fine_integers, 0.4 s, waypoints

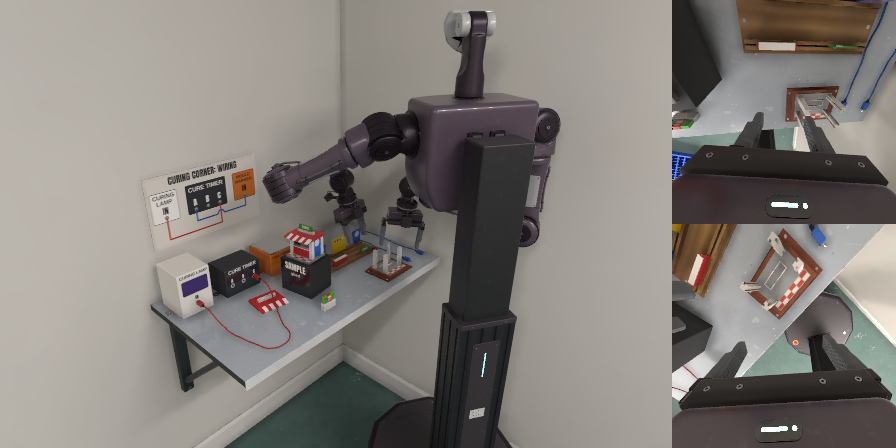R 268 84 151, 2 13 -99, -21 -97 -14, 110. L 356 208 153, -7 -23 -97, 48 -86 17, 58. Base. Camera -1025 612 828, 89 -21 -40, -24 -97 -1
26789,8415,15121,-29899,3129,-151,11000,35627,20806,15342,28361,7195,-1802,5772,0,0,0

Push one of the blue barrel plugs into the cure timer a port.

26799,8400,15141,-29895,3134,-139,11000,41704,14722,16944,27952,5616,-3383,5172,11,-1,-3
